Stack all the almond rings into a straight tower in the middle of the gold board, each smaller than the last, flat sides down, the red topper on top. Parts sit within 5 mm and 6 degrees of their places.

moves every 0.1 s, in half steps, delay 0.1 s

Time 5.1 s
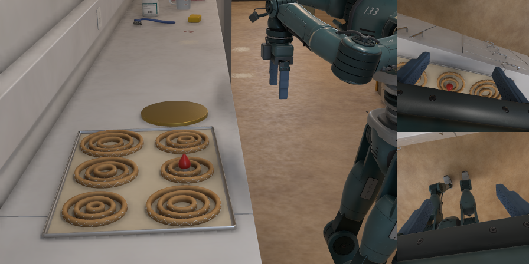C522 R560621690499600500493500600110e568577764 L548619610500600501507501400110e578581543

hold
B501500497
B505500487
B509501475
B514501462
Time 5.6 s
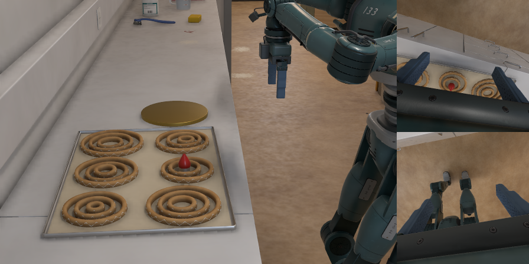C522 R560621693499600500497500600110e570577767 L545619613500600501503501400110e572581545

B518501451
B521501442
B524501434
B526501428
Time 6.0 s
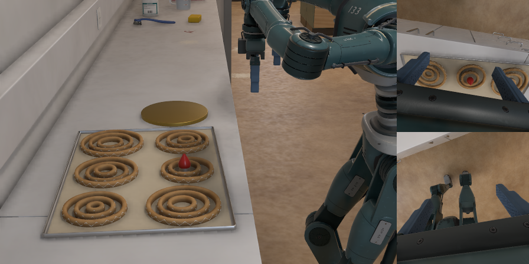C522 R558621705499600500514500599110e581577776 L530619629501600501486501401110e546581557

B528500424
B528500423
B528500424
B526501427
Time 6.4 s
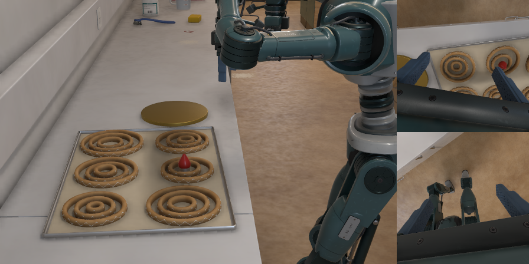C522 R559621722499600500536500593110e598577786 L515619655501600500464501407110e514581581

B525501431
B522501439
B519501448
B515501459
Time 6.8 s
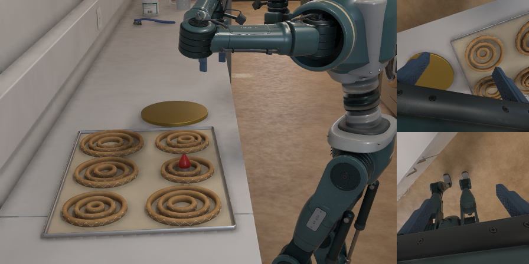C522 R564621736499600500553500585110e614577791 L507619678501600500447500415110e492581606

B510500471
B506500483
hold
hold
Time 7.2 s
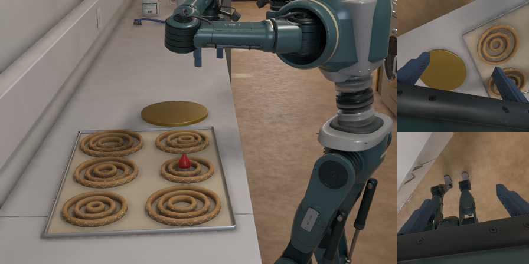C522 R566621740499600500558500582110e619577792 L506619686501600500442500418110e487581615

hold
hold
hold
E505499
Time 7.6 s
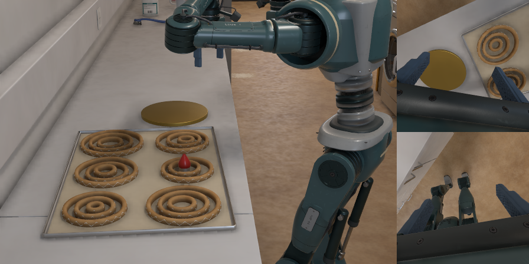C522 R566621740499600500557500582110e619577792 L506619685501600500443501418110e487581614

E527496
E558491
E589486
E606483
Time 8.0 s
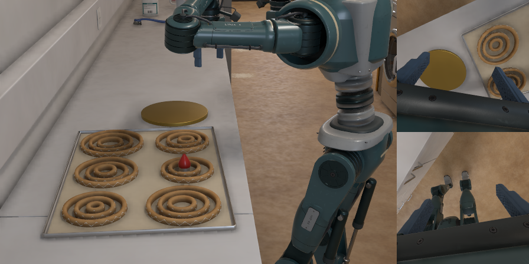C522 R565621740499600500557500582110e619577792 L506619685501600500443501418110e487581614

E602484
E578488
hold
hold
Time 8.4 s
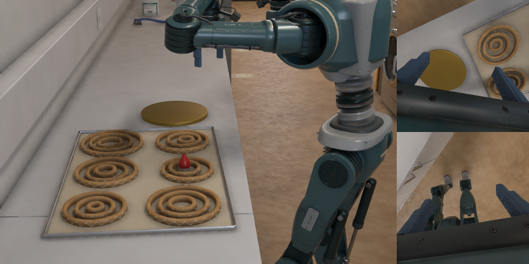C522 R565621740499600500557500582110e619577792 L506619685501600500443501418110e487581614

hold
hold
hold
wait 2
L484512488500490500460
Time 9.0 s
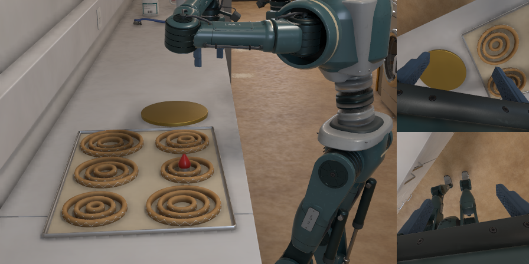C522 R565621740499600500557500582110e619577792 L506619685501600500443501418110e487581614

L465524473500480502460
L449534461500472502460
L441540454500468500460
L437544450500464500460
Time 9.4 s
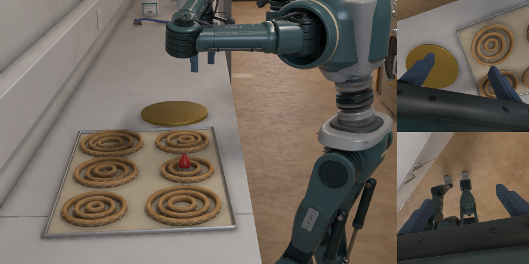C522 R565621740499600500557500582110e619577792 L498624679500600500456500410085e488584604

L437546450500464500460
L437546450500464500460
L437544450500464500460
L437544452500464500467
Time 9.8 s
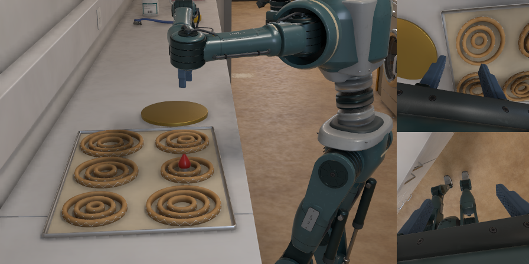C522 R565621740499600500557500582110e619577792 L484634669500600500482500402049e492588593

L439546452500464500500
L439546452500464502500
L439544452500464502500
L439544452500464500500
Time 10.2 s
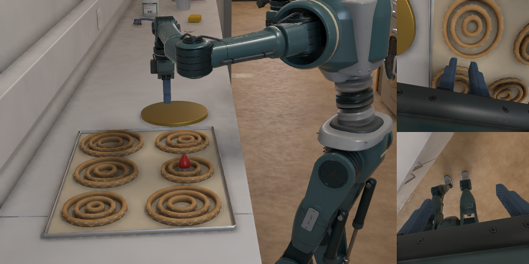C522 R565621740499600500557500582110e619577792 L471644658500600500509500400021e495591586

L439546452500464500500
L439548452500464500500e504502492
L439550452500464500500
L441548454500464502500
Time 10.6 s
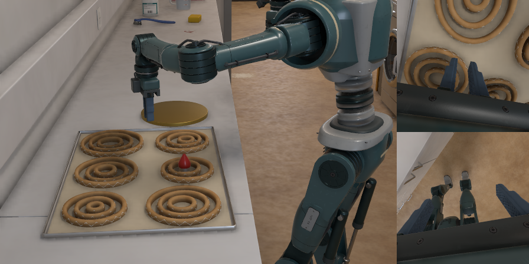C522 R565621740499600500557500582110e619577792 L457654648501600500536500407021e496592584

L445550457500466502500
L455546465500472502500
L467540475500478500500
L484522490500488500500
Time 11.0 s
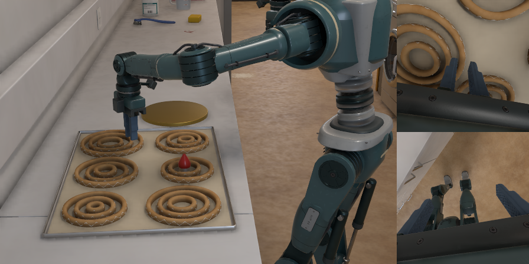C522 R565621740499600500557500582110e619577792 L447664639500600500556500417021e496595585

L494508496
hold
hold
hold
L500504500
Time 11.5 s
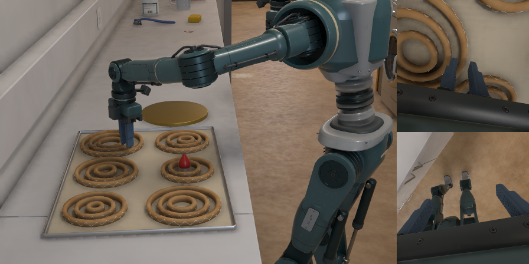C522 R565621740499600500557500582110e619577792 L445666638500600500559500419021e496595586

L498508500
L498510500
L498510500
L498510498
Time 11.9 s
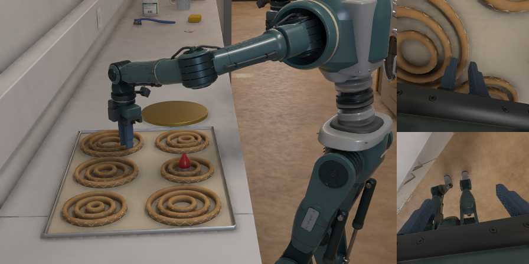C522 R565621740499600500557500582110e619577792 L445668638500600500559500419021e496596586

L498510498
L500512500
L500512500
L500510500
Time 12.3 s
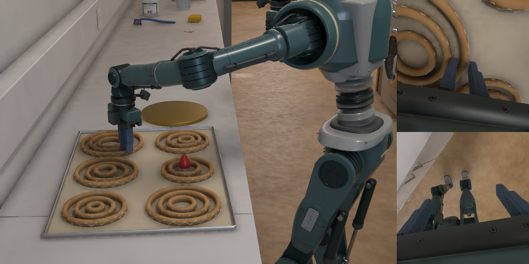C522 R565621740499600500557500582110e619577792 L445671638500600500559500419021e496597587

L500510500
L500512500
L500512500
hold
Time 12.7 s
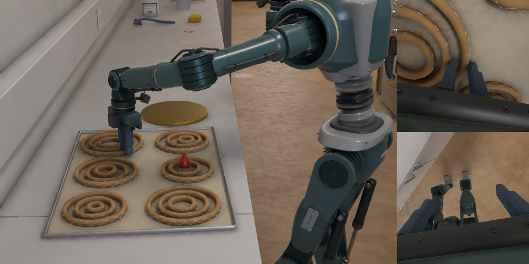C522 R565621740499600500557500582110e619577792 L444673638500600500559500419021e496597587

hold
hold
L500500500500500500489
hold
hold
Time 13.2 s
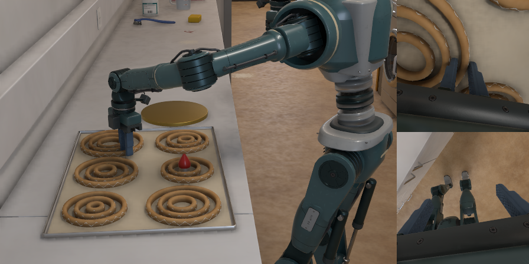C522 R565621740499600500557500582110e619577792 L444673638500600500559500419012e496597587

hold
L500488500500500500497
L500468500500500500497
L508452512
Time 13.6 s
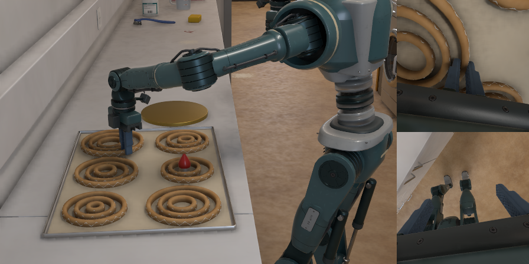C522 R565621740499600500557500582110e619577792 L444670638500600500559500419011e496597586

L521450535
L537456557
L550470577
L556482587
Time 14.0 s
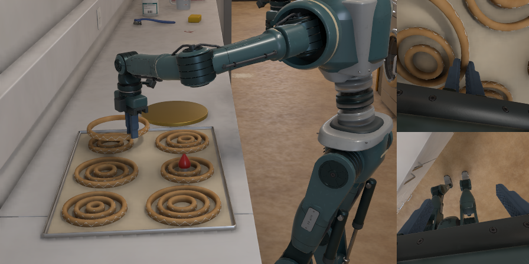C522 R565621740499600500557500582110e619577792 L452662649500600500559500419011e495595588

L558490591
L560496592
L558498591502500502500e481504556
L558500589e482506560
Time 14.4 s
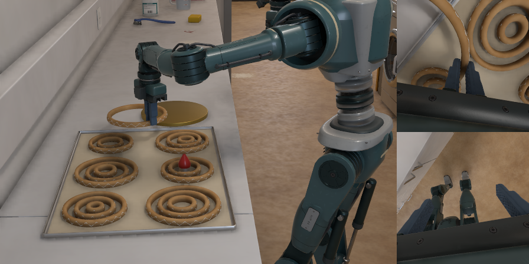C522 R565621740499600500557500582110e619577792 L465660669500600500559500419011e491596599

L558504589e484508566
L560508592
L558508591
L556512589
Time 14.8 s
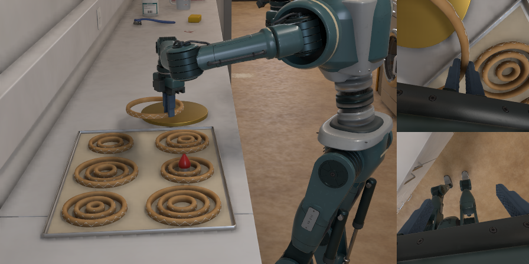C522 R565621740499600500557500582110e619577792 L477662688500600500559500419011e488599614

L556516587
L550520577
L539522559
L523518535
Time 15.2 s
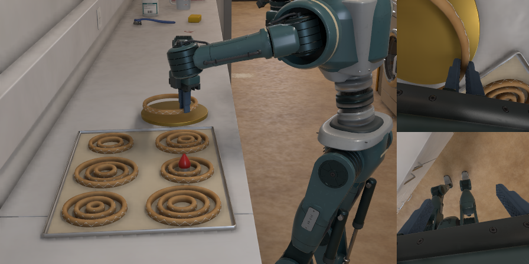C522 R565621740499600500557500582110e619577792 L488666704500600500559500419011e489602630

L510510514
hold
hold
L500498500
L500500500
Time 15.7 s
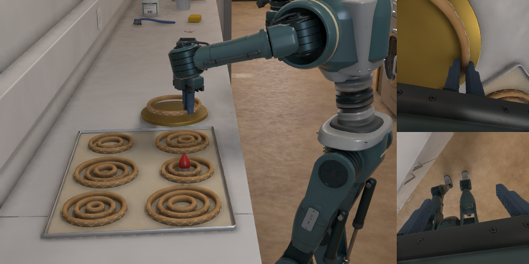C522 R565621740499600500557500582110e619577792 L489667706500600500559500419011e489603631

L500504500
L500508500
L502508500
L502508500
L502508500
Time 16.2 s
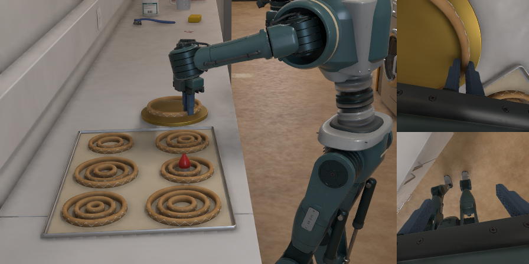C522 R565621740499600500557500582110e619577792 L489669706500600500559500419011e489604631

L500508500
L500508500
L500508500
hold
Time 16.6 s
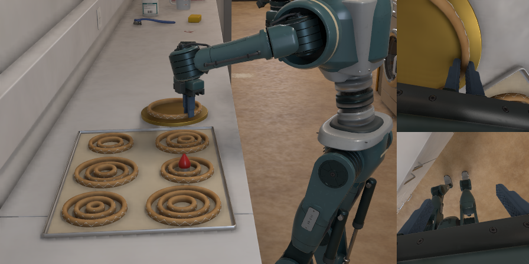C522 R565621740499600500557500582110e619577792 L489671706500600500559500419011e490605631

hold
hold
L500500500500498500509
hold
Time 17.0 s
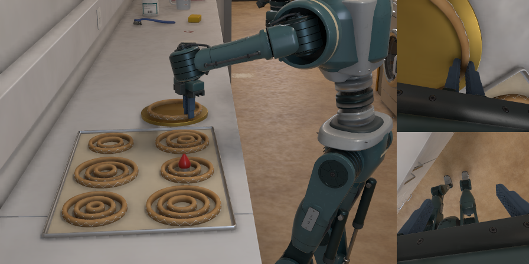C522 R565621740499600500557500582110e619577792 L489671706500600500559500419012e490605632

L500500500500500500500
hold
L500492500
L500476500
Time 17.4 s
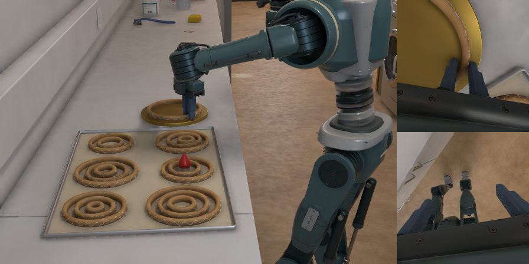C522 R565621740499600500557500582110e619577792 L490670706500600500559500420020e490605632

L498462484
L495456456
L490460424
L488468404
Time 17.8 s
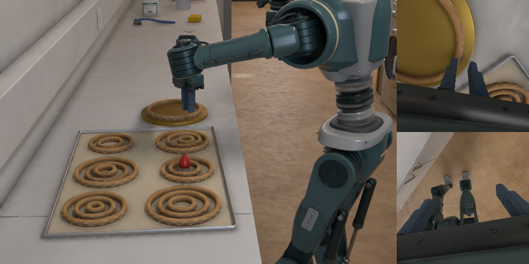C522 R565621740499600500557500582110e619577792 L488662697500600500559501420020e488601622

L487476392
L489482390
L489486388
L487488388
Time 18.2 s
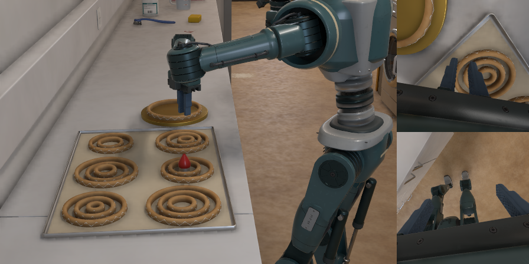C522 R565621740499600500557500582110e619577792 L486658674500600501559501420020e491597599

L487490388
L487492388
L487496388
L489498390
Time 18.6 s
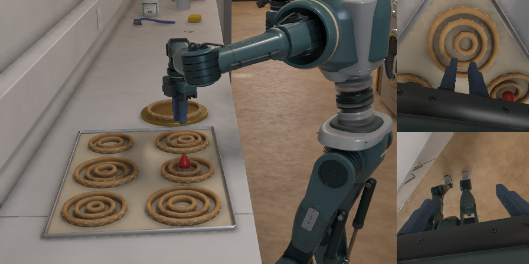C522 R565621740499600500557500582110e619577792 L483656650500600501559501420020e501592577

L489498386
L487498388
L487500388
L487504388
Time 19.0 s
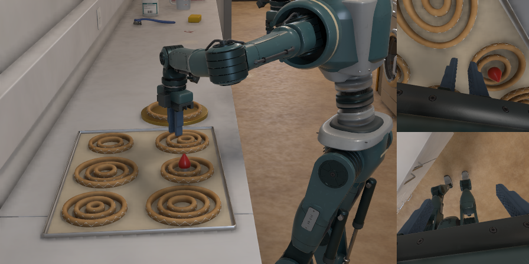C522 R565621740499600500557500582110e619577792 L480655625500600501559501420020e516585561

L487508388e565478454
L487508386
L487510390
L489516388
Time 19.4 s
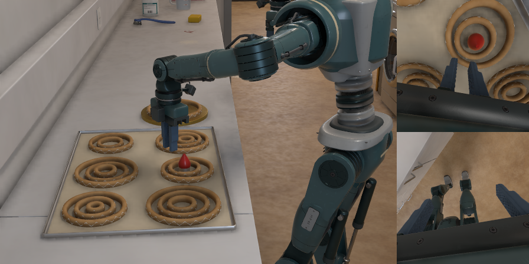C522 R565621740499600500557500582110e619577792 L477657601499600501560501420020e530580552

L489522390
L489530394e526494491
L490540410e514504494
L492544440
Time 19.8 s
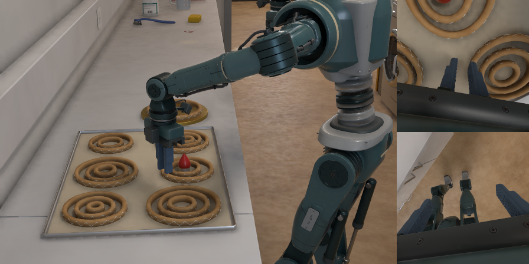C522 R566621740499600500557500582110e619577792 L474664579500600501560501420020e537579549

L495536468
hold
hold
L500500502
